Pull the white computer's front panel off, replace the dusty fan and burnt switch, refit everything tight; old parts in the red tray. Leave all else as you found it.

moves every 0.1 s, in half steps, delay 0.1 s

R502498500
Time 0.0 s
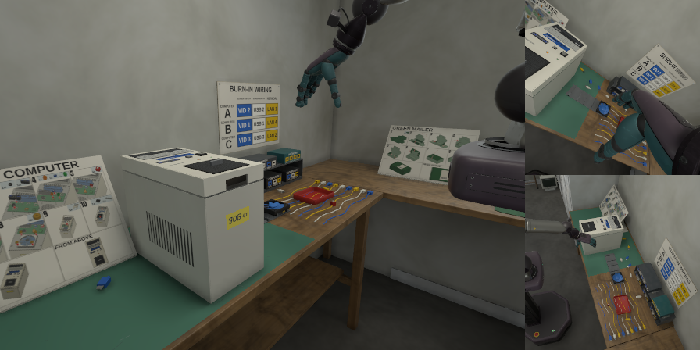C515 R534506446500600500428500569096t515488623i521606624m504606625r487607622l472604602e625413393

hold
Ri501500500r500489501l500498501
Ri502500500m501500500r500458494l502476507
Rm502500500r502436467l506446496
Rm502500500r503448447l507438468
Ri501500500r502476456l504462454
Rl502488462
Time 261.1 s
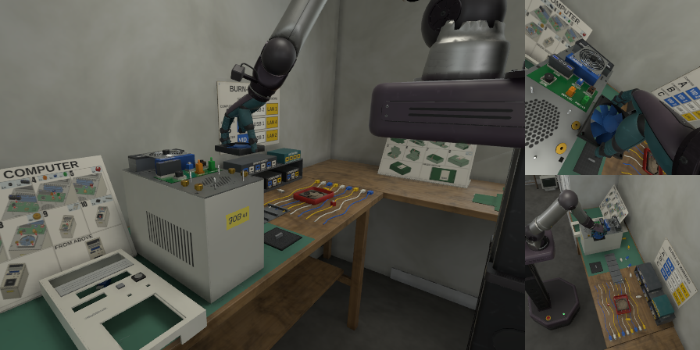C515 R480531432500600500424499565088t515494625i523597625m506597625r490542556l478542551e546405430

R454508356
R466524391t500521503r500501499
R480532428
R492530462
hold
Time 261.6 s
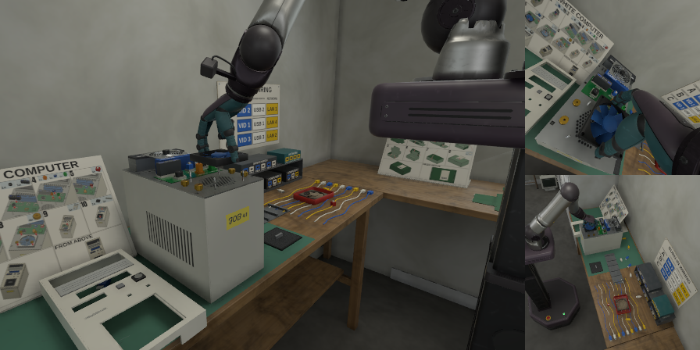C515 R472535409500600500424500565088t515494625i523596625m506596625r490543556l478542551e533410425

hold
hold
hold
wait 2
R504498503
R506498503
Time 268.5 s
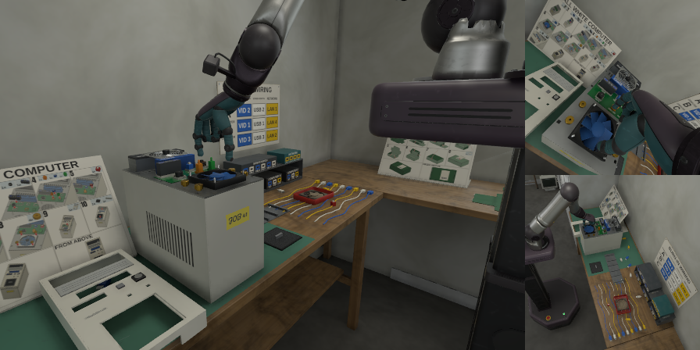C515 R470532410500600500414500551044t515506625i515587625m506544574r490540566l478539560e537407426

R484496548500444500500t500514500i500488500
R481496553500444500500t500512500i500489500
R478498557500444500500t500509500i500488500
R475498561500444500500t500508500i500494500
R473498564500444500500t500502500i500494500
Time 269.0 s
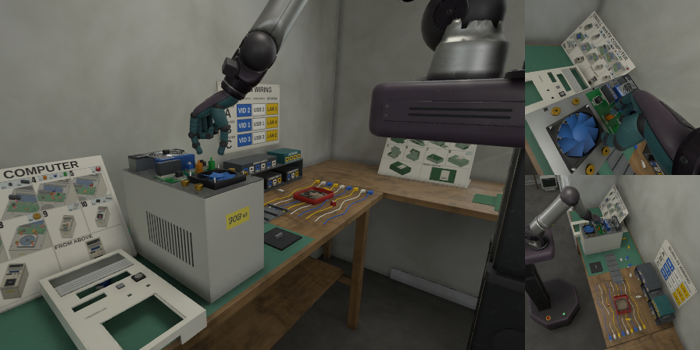C515 R466532420500600501401500515020t515522625i515570626m506544574r490540566l478539560e543408432

R475498565500444500500t500504500
R475498563500444500500t500502499i500495499
R477498561498444500500t501510497i501489497m500500498r500501498l501500498
R478498557500446500500t500501500i499500500m500500501r500500501l501500500e491530529
R481498550500446500500i500503501m500500501r500500501e489534529
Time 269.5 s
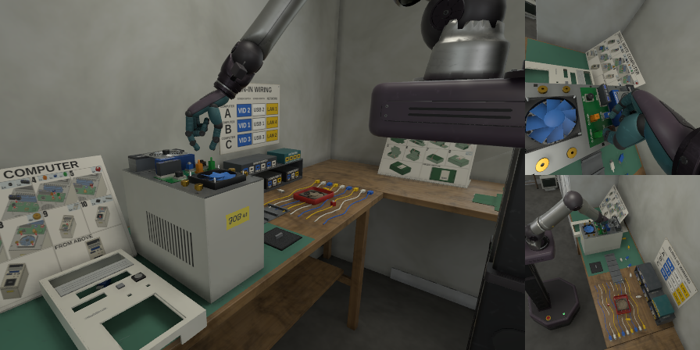C515 R460532432500600500403500477008t516530623i516562624m506543573r490540565l479539559e543412438

R485498542500446502500l500500501e485534526
R491498531500444500500i500502500e485536526
R494500523498444500500e484536524
R498504514500444500500
R499508506500446500500
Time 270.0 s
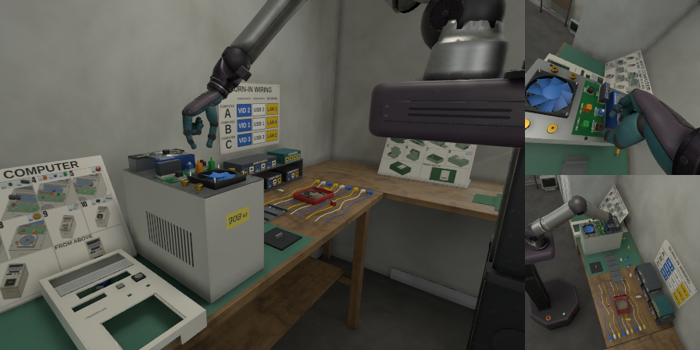C515 R458532439500600500418500443015t515526625i515567625m506544575r490540566l479539560e540419443

R500514502500452500500
R502518500500460500500
R502516500
hold
hold
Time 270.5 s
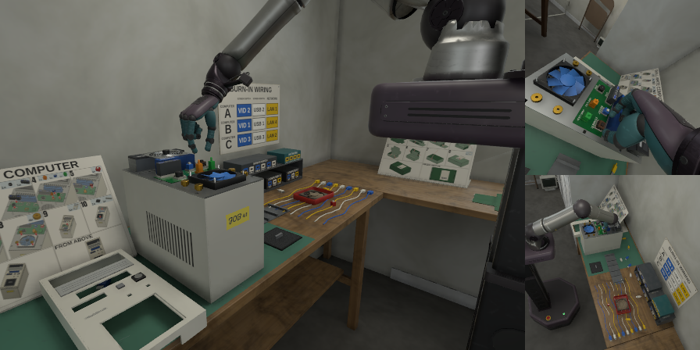C515 R457535439500600500434500425015t515526625i515567625m506544575r490540566l479539560e537425445

R504498499500498500500
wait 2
R502508500
R502520500
R502530500
R502534498
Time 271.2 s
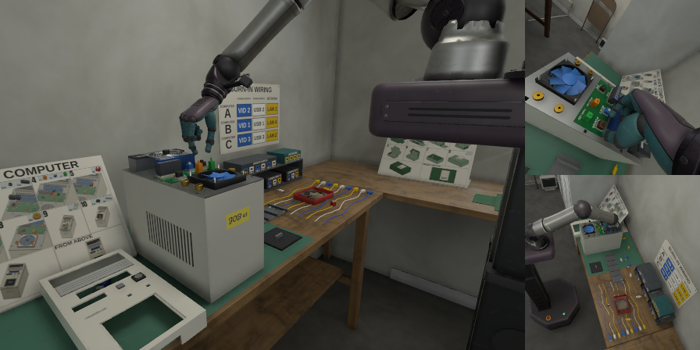C515 R457536439500600500435500424015t515526625i515567625m506544575r490540566l479539560e536426446

R502534498
R502530498
R502522500
hold
hold
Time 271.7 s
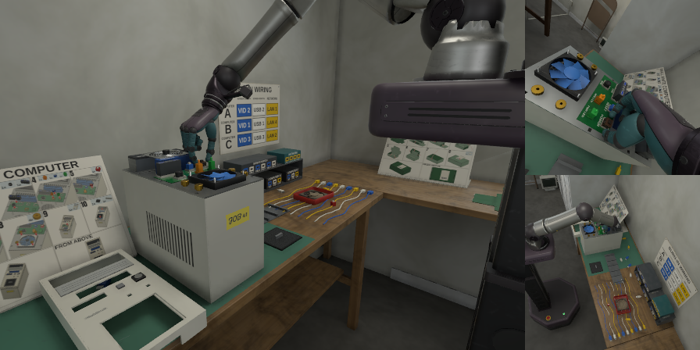C515 R457543439500600500435500424015t515526625i515567625m506544575r490540566l479539560e535430448

hold
hold
Rt500506500i500496500
hold
Rt500506500i500496500
Rt500505500i500496500
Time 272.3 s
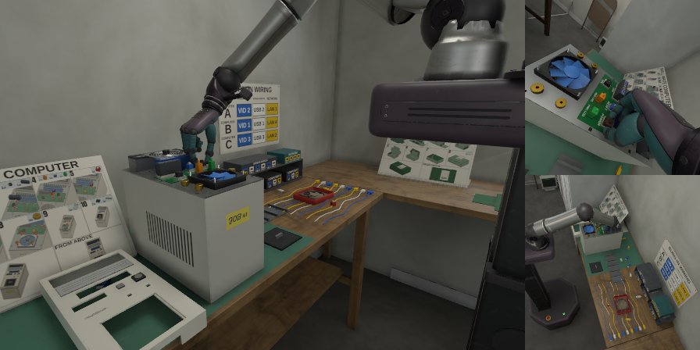C515 R457543439500600500435500424007t515531625i516564625m506544574r490540566l479539560e535430448

Rt500505500i500496500
Rt500505500i500495500
Rt500505498i500495498
Rt501515494i502485494m500500497r500500498l500500498
R502496498t503525489i505475489r500500497
R502492498t503527488i505474488m500500497l501500497
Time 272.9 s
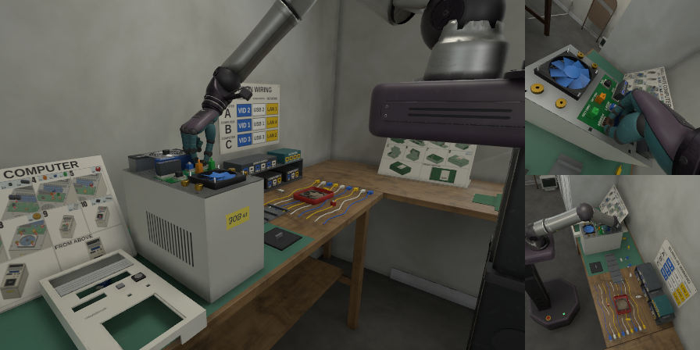C515 R457543439500600500435500424003t515535624i515561625m506544573r490540565l479539559e535430448

R504486499m500500497r500500497
R504480499m500500497r500500497l501501497
R504474499m500500497r500500497
R502472500m500500497r500500497l500500498
R502468500m500500497r500500497l500500498
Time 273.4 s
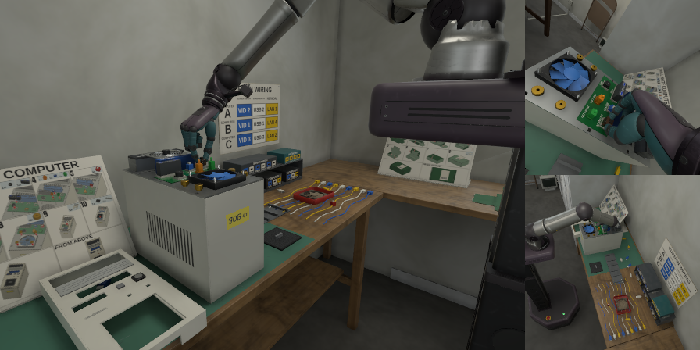C515 R457540439500600500435500424002t515536624i516560625m506544569r491540561l479540555e536428447

R502464500
R502464500m500500497r500501498l500501498
R502466500
R502476498
Ri505474488m500501498r499501499l500501499
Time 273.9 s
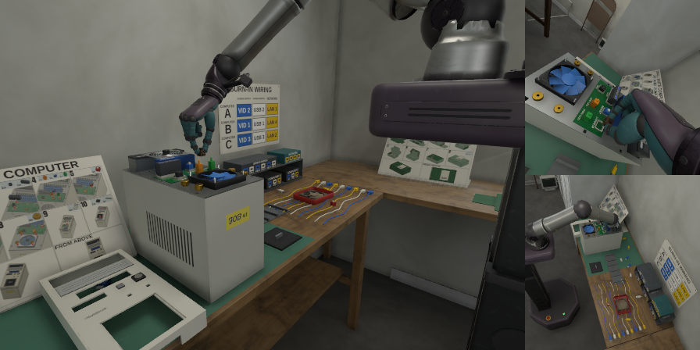C515 R457534439500600500435500424002t515536624i516560625m506544565r491541558l479540552e538424445

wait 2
Rr500501499
hold
R504496501
R511486508500504500500
R521476520500508500500
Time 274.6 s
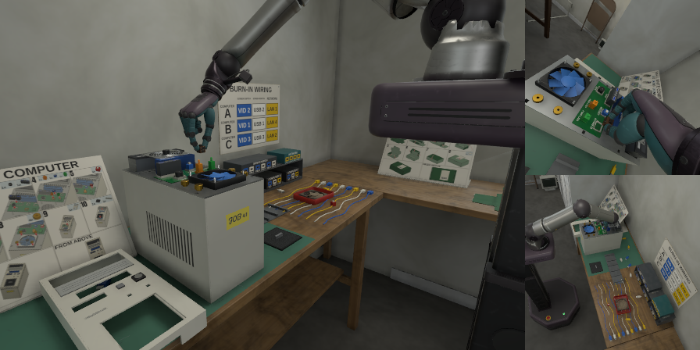C515 R457533439500600500435500424002t515536624i516560625m506545563r490542556l478541551e538423445

R543474544500520500500
R565482570500532500500
R587500594500544500500e570476520
R601520609500550502500e576488529
R604544615500554500500
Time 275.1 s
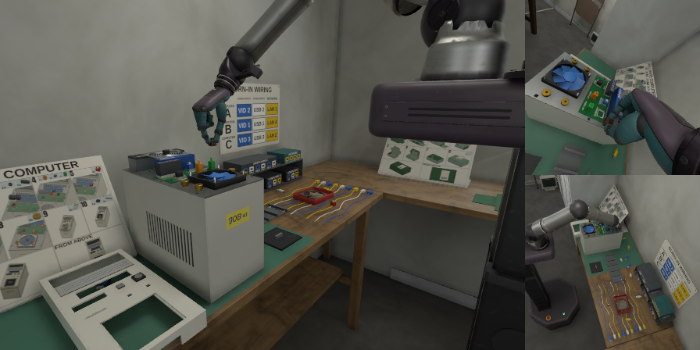C515 R467530450500600501422500437002t515536624i516560625m506545563r490542556l478541551e549418448

R604562615500556500500
R602572611500556500500
R601578609500556500500
R601580609500556500500
R601582609500556500500
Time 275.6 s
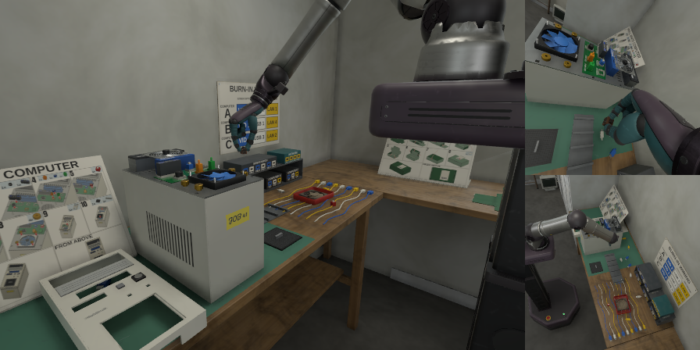C515 R487542473500600500405500470002t515536624i516560625m506545563r490542556l478541551e563424457

R601582609500556500500
R601580609502556500500
R601580609502556500500
R599580609502556500500e569574536
R599580609500556500500e564576531
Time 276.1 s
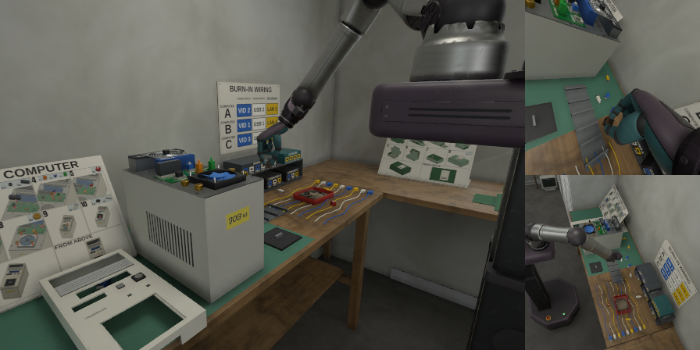C515 R506559495500600500400500508002t515536624i516560625m506545563r490542556l478541551e579438466

R599580609500556500500e558578526
R599580609502556500500e557584524
R601580609502556500500
R601580609502556498500
R599580607502554498500
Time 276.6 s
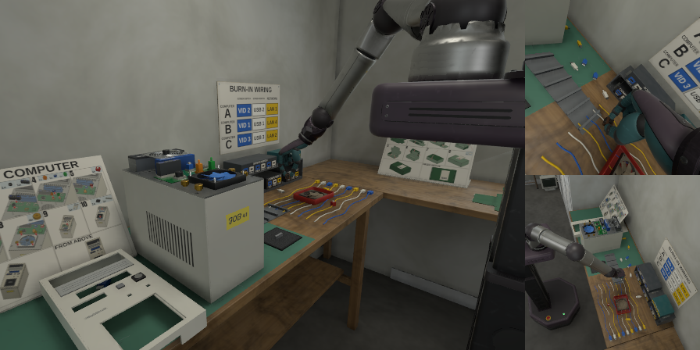C515 R525575517499600500410500544002t515536624i516560625m506545563r490542556l478541551e589453471

R592576599502552498500
R580572589502546500500
R560566563502534500500
R538560539502522500500
R517540517
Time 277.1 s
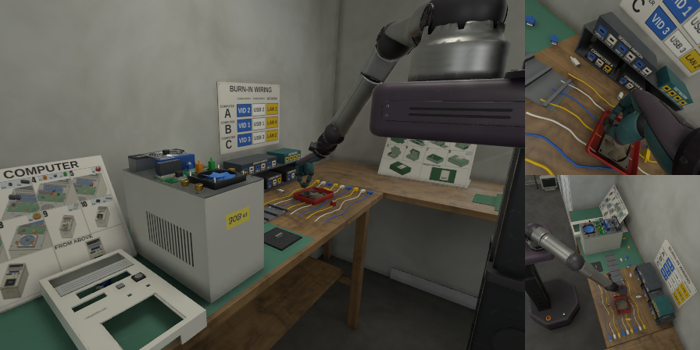C515 R542590535500600500428500570002t515536624i516560625m506545563r490542556l478541551e592468473

R505522505
hold
hold
hold
hold
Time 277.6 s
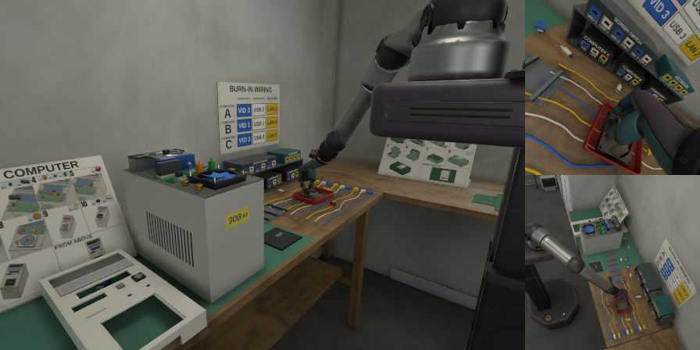C515 R543594536500600500431500572002t515536624i516560625m506545563r490542556l478541551e592472473

hold
R499496496
R497496495
hold
hold
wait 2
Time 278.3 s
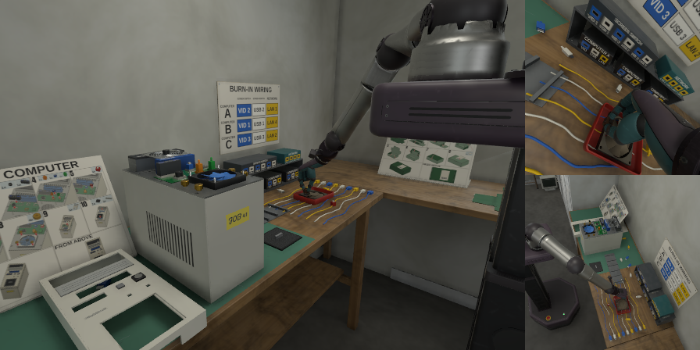C515 R542594536500600500431500572002t515536624i516560625m506545563r490542556l478541551e592472473

R498510498
R498520498498498500500
R496532497
R498536498
R498536498
R500534498
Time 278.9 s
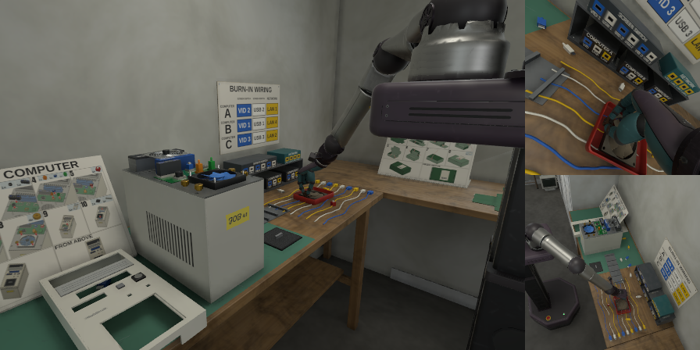C515 R542599536500600499430500571002t515536624i516560625m506545563r490542556l478541551e590477473

R500524498
hold
hold
hold
hold
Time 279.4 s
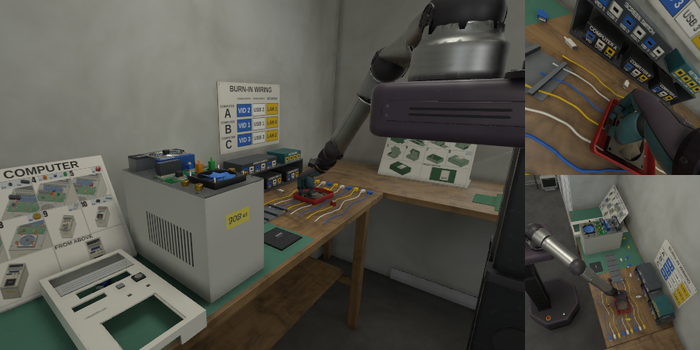C515 R542603536500600499430500571002t515536624i516560625m506545563r490542556l478541551e589480472

Rt501513495i502486495
R500498498502502500500t500499500i500499500
Rt500498500i500502500
R500496498500500500500t500497500i500504500
R501480496t500492500i500508500m500500502r500499502l500499502
R503464494500500500500t500491500i499508500m500499506l500499504
R523448486500510500500t500494500i499504500m500499504r500499506l500499503
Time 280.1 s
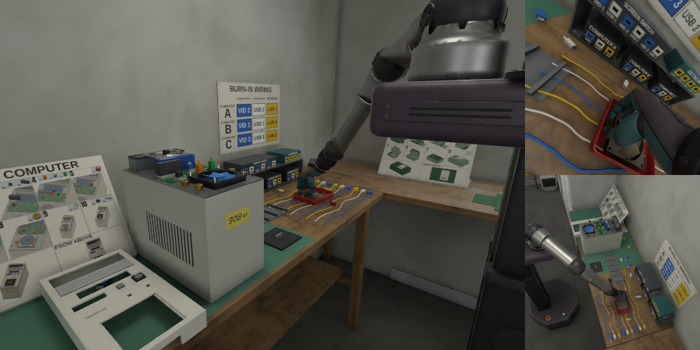C515 R542601536500600500430500572012t515529624i515567625m506545564r490541557l478541552e590478473

R549446474500520500500m500499508r500499504l501499505
R584456458500536500500i500498500m500499504
R609470446500546500500m500499504r500500502l501499504e671500449
R616482441500550500500i500499500m500500502r500500502l500500502e678526432
R607490446500546500500m500500502r500500502e652542429
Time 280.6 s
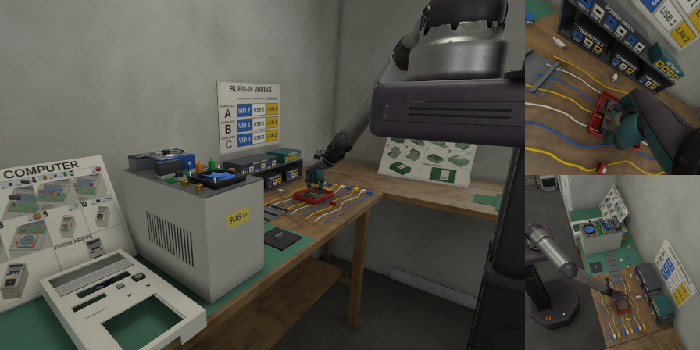C515 R555594530500600500445500584016t515525624i515569625m507543572r490540563l479539558e615474466

R578506461500534500500r500500502l500500501
R547524476500520500500m500501501r500500502
R522524488500510500500
hold
hold
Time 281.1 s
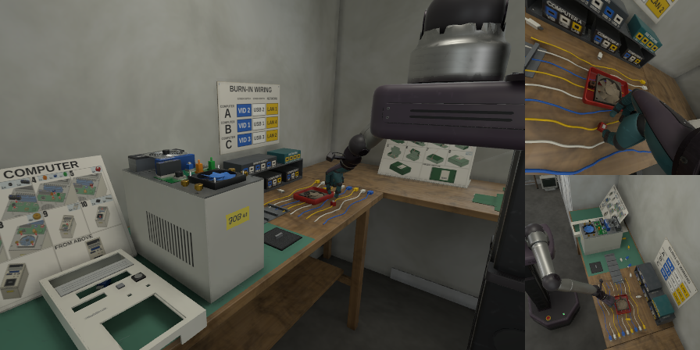C515 R568596524500600500462500592016t515525624i515569625m507544574r490540566l479539560e628481459

hold
hold
R500514498
R500526500
R500538500
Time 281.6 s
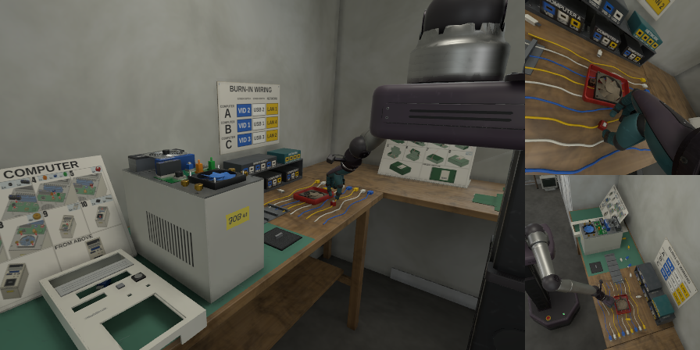C515 R568598524500600499462500593017t515525624i515569625m507544574r490540566l479539560e628483459

R500538500
R500530498
hold
hold
hold
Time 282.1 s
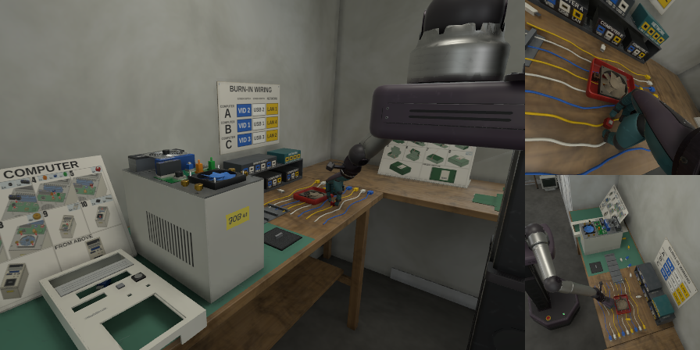C515 R568604524500600499462500593017t515525624i515569625m507544574r490540566l479539560e627488459

hold
Rt500504500i500496500
hold
Ri500496500
R500498498502498500500t500503500i500495500
Rt500503500
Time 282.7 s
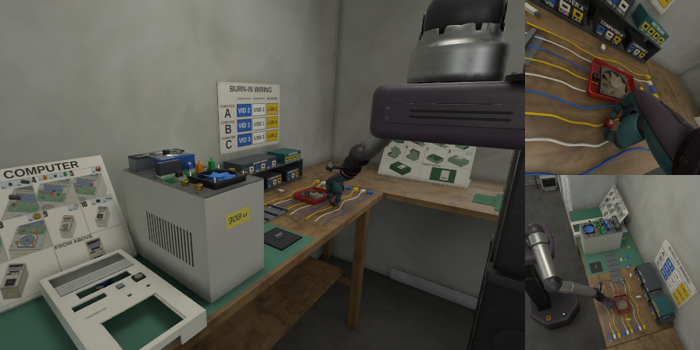C515 R568604524500600500462500593011t515529624i515565625m507544574r490540566l479539560e627488458

R500498498500500500500t500503500i501495500
Rt500503500i501495500
Rt500503500i501495500
R500492498t500504499i500495498
R500488498t501515495i502486494m500500498r500500498l500500498
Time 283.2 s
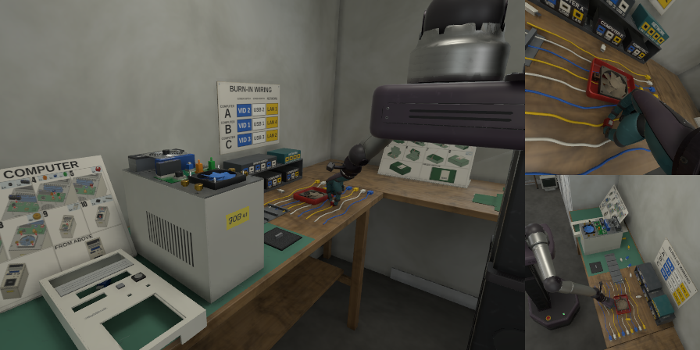C515 R568604524500600500462500593006t515531624i516559626m507544574r490540566l479539560e627488459

R500476498t503525490i504477489m500500497r500500497l501500497e509486495
R501468496t503527489i505475488e511478496
R500462498m500500497r500500497l501501497e508470499
R499462496i504474488m500500497r500500497
R498472498m500500497l500500498
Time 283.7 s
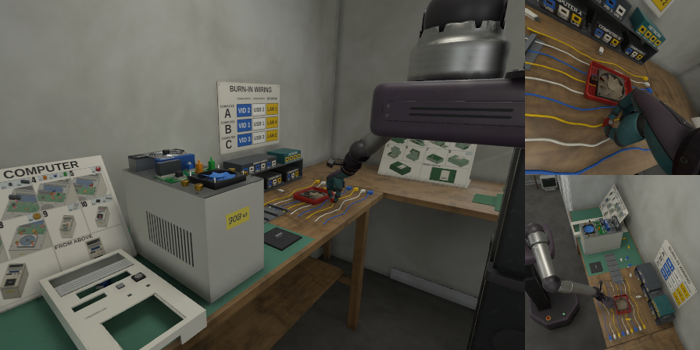C515 R568599524500600500462500593003t514534624i516558625m507544570r490540562l479540556e628483458

Rt504526489i505475488m500500497r500500497l500500498
hold
Rm500500497r500501497l500501498
hold
Rm500500497l500501498
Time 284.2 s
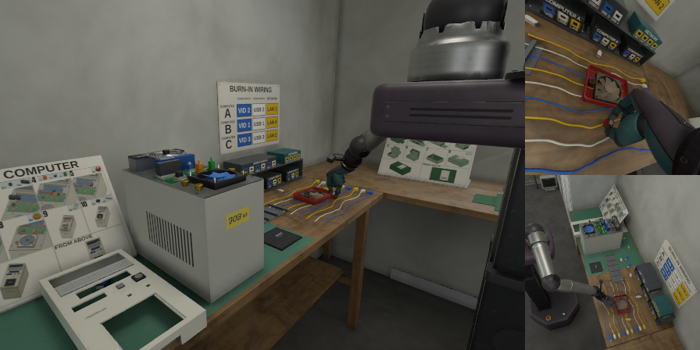C515 R568596524500600500462500593003t514534624i516558625m507544565r491541558l479541553e628481459

R499494496r499501499
R491482492500496500500
R482468485500490500500t505525490m500501499r499501499l500501499
R459454466500478500500
R436442448502464500500
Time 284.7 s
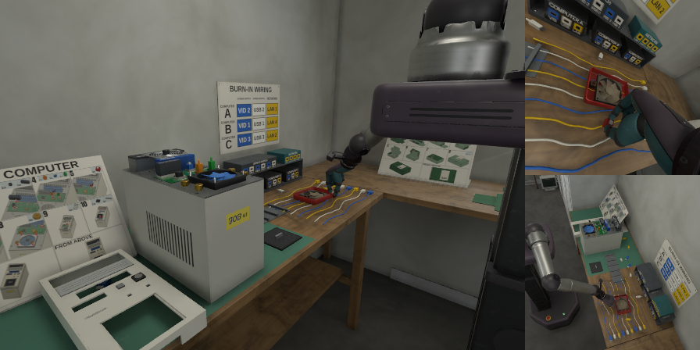C515 R566593522500600500458500591003t515534624i516558625m507545563r490542556l478542551e628477459

R411434430500452500500
R398426419500444500500e466420519
R389422412500440500500e452410522
R386420409500438500500e435404523
R384420407500438500500e421396523
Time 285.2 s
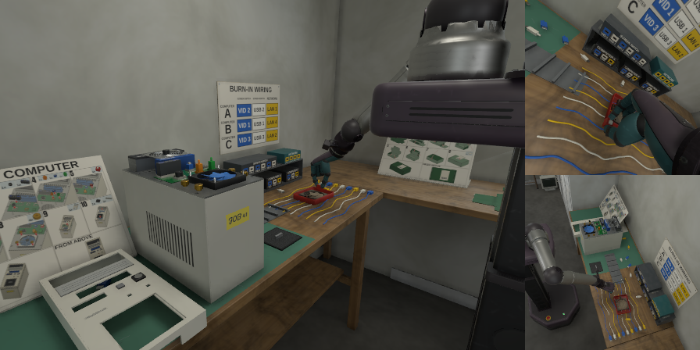C515 R546579508500600500429500570004t515533624i516558625m507545563r490542556l478542551e621462463

R384420407498438500500e405392520
R384420407498438500500e392392514
R386418409498438500500
R384418409500438500500
R384418407500438500500
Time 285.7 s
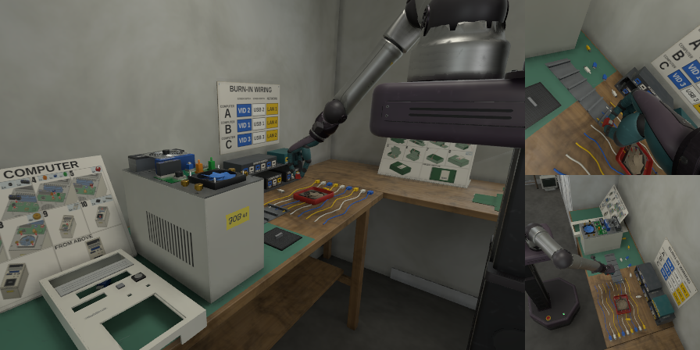C515 R524563490500600500406500534004t515533624i516558625m507545563r490542556l478542551e601441465

R384418407500436500500
R386418407498436500500e370414467
R386418409498438500500e375422458
R386420409498438500500e380432453
R386420409500438500500e385440448
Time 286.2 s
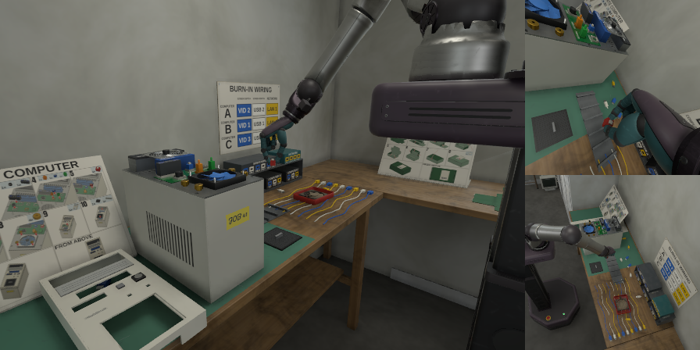C515 R501547473500600500400500492004t515533624i516558625m507545563r490542556l478542551e575424459

R384420409500438500500e392450445
R384420407500436500500e398460444
R384426407498436500500e403474449
R381442404498436500500e402494459
R377462401498436500500e398516468
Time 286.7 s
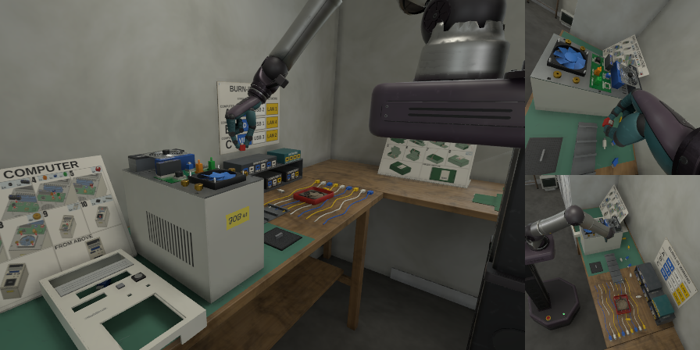C515 R477533455500600500413501451004t516533624i516558625m507545563r490542556l478542551e555416449

R382486406500440500500e399534476
R393506414500448502500e403548483
R422524436500462502500
R453534457500476502500
R477530478
